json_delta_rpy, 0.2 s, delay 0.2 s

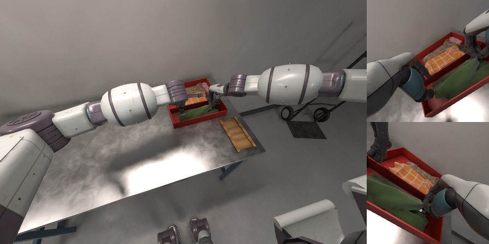R 674 -338 76, 3 0 -100, 99 10 3, 0, tips 22 53 151, 32 69 154, 6 67 153. L 656 -127 112, 0 -7 -100, -100 5 -1, 36, tips 21 -30 153, 30 -86 154, 6 -87 154. Base. Head -14 54. Camera 164 -18 673, 56 -14 -81, -25 -97 0

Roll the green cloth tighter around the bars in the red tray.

{"right": {"position": {"x": 3.0, "y": 0.9, "z": 5.9}}, "left": {"grip": 0.31}}
